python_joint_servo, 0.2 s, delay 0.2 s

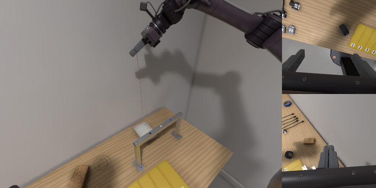R joints 114 51 -87 84 -64 21 88, 642 -175 524, 50 55 -67, 74 -68 0, 0. L joints -23 129 27 116 -72 31 138, 424 320 344, 0 0 -100, 0 -100 0, 110. Torso joints 811. Base. Camera 245 194 671, 59 -60 -55, -73 -68 -4
right.servo_j([1.990, 0.897, -1.511, 1.468, -1.117, 0.363, 1.541])
right.gripper.move(0.000)
left.servo_j([-0.396, 2.251, 0.471, 2.023, -1.249, 0.539, 2.408])
left.gripper.move(0.110)
torso.move(0.811)
base.move(0.000, 0.000, 0.000)

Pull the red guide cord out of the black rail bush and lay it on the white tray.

right.servo_j([1.817, 0.963, -1.524, 1.574, -0.988, 0.257, 1.519])
left.servo_j([-0.396, 2.251, 0.471, 2.022, -1.248, 0.539, 2.408])
base.move(0.000, 0.000, 0.001)
